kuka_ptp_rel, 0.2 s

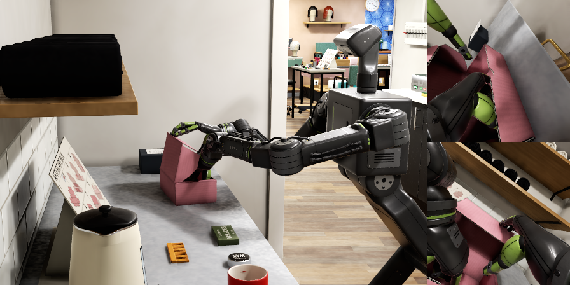R joints 24 34 -18 120 10 -43 30, 573 -188 159, 77 17 -62, 60 15 79, 96, tips 16 -12 123, 21 105 124, 4 109 125, -12 104 122, -28 104 103. L joints 77 6 -85 71 69 -50 -11, 552 -115 13, 25 6 -97, -29 96 -1, 72, tips 13 13 122, 15 -104 124, 6 -43 74, -10 -40 66, -22 -39 60. Torso joints 399. Base. Camera 815 1769 576, -17 -97 -20, -99 17 0

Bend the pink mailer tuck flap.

R: PTP_REL {A1 1.96, A2 1.47, A3 -0.12, A4 1.91, A5 2.92, A6 -4.46, A7 -0.01}
R: GRIP(86.2)
R: SET_ring({ring_x 0.4, ring_y 1.2, ring_z -0.3})
L: PTP_REL {A1 0.01, A2 0.02, A3 -0.01, A4 0.05, A5 -0.03, A6 -0.01, A7 0.05}
L: GRIP(57.5)
